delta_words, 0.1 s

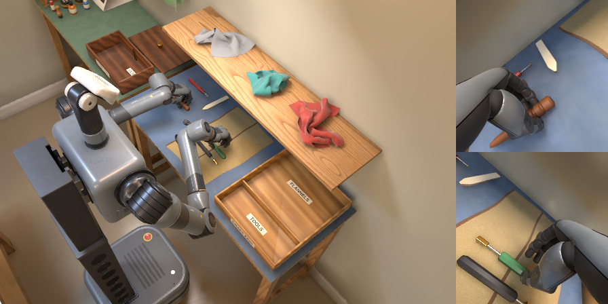R 21 1364 985, 0 100 0, 76 0 65, 23, tips 17 27 124, 25 67 125, 6 67 125, -14 67 121. L -139 1401 1233, 1 100 0, -74 1 -67, 20, tips 17 -28 124, 25 -65 125, 6 -64 125, -14 -65 121. Base. Camera 2259, 4 82 57, 100 -5 0

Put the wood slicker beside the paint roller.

R right 4 up 5 near 17 ccw 1t500500500i500500500m500500500r500500500 L right 0 close 16t500496500i500503500m500502500r501506500 B500500500
